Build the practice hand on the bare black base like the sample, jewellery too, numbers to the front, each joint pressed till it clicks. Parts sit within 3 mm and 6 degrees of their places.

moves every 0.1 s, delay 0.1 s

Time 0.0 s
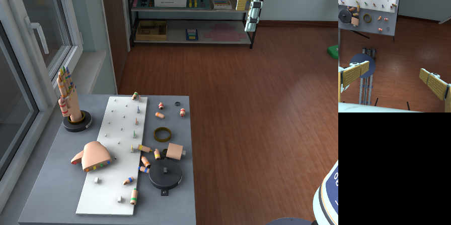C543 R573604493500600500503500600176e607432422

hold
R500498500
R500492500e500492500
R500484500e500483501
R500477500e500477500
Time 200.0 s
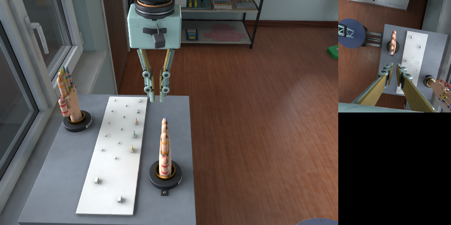C543 R491618404500600500400500501014e561439381

R473527545500500501500
R474531542
R476536539
R478540536
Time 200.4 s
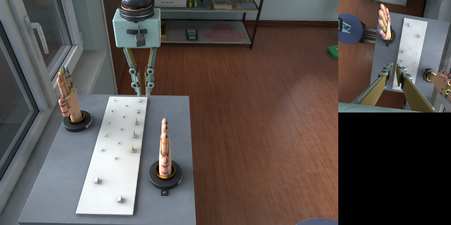C543 R480630423501600499400501501014e553455394

R481546532
R484550527
R487551521
R490549515
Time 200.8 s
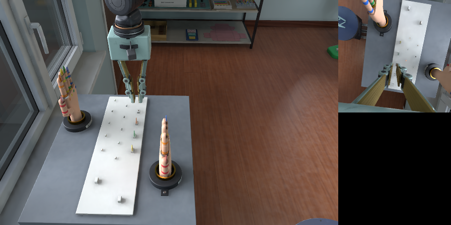C543 R473649436501600498400502501014e545475404

R494542509
R498531505
R499521502
R500516501
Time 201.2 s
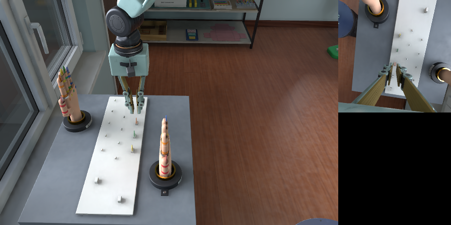C543 R470665440501600499400501501014e540490408

R500512500
hold
hold
hold
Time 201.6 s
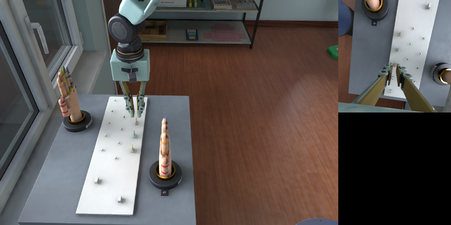C543 R470669440500600500400500501014e539493409

hold
R499507500
R499513500499501500500
R499517500
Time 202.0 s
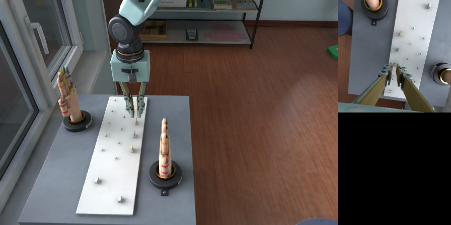C543 R470670440499600500400499501014e539494409

R500514500
R500510500
R500507500
R500504500
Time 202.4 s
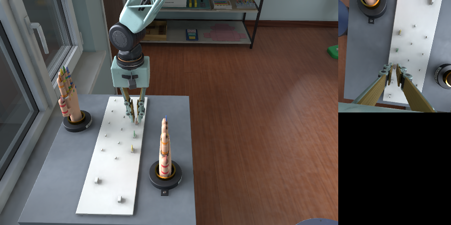C543 R470676440500600499400500502014e537499410

hold
hold
R500499500500500500486
hold
hold
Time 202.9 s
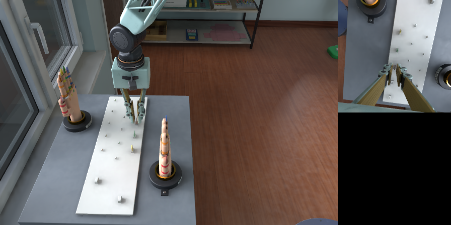C543 R470676440499600499400499502014e537499410

hold
hold
hold
hold
hold
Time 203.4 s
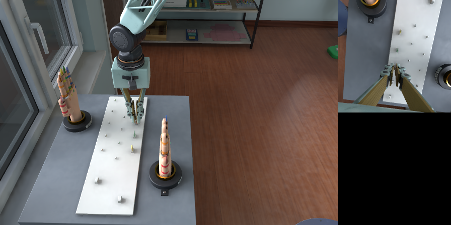C543 R470676440499600499400499502001e537499410

hold
hold
R500493500
R500484500
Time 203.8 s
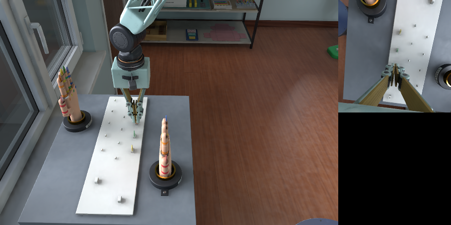C543 R470676440499600499400499502001e537499410

R501470499
R502460496
R503450491
R506446486
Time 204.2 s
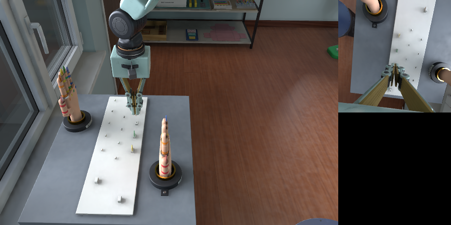C543 R471662439498600500400498502001e540489408

R509447479
R512449474
R514454468
R515457464
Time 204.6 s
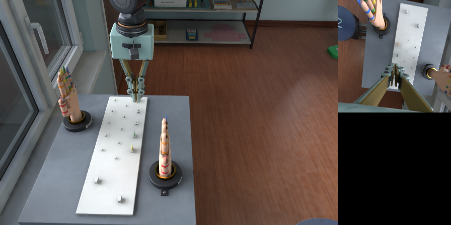C543 R474640430497600500400497502001e547469401

R517461460
R519464457
R520469455
R520473453
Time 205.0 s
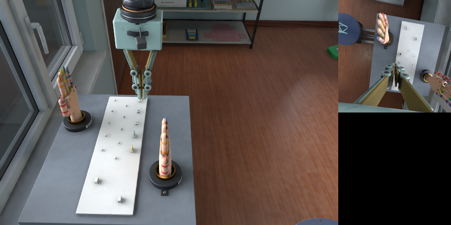C543 R482624413498600500400498502001e554451389

R521477451
R522479450
R523484448
R522489448498499498500
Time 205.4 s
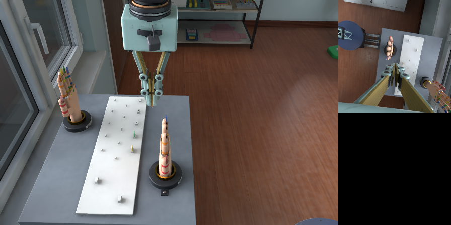C543 R490614392498600501400498502001e561438376

R520496453
R517500461
R512507473
R507510483
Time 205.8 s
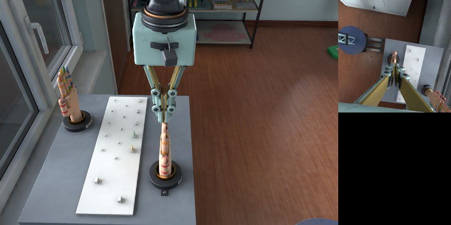C543 R498613374499600500400499501001e565431364

R503510492
R501508498
hold
hold
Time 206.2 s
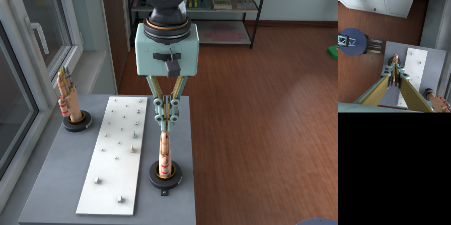C543 R499616371500600499400500501001e563432362

hold
hold
hold
R500504499
R500508500501500499500
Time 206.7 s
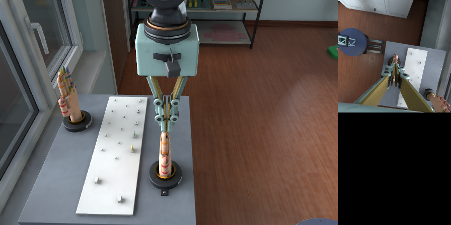C543 R499616371500600499400500501001e563433362

R499509500
R499506500
R499504500
R498504500
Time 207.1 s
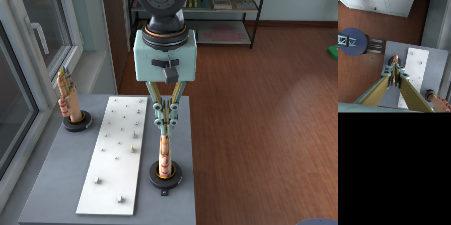C543 R499620371501600500400501501001e561435362

R499505500
R500505500
hold
R500501500
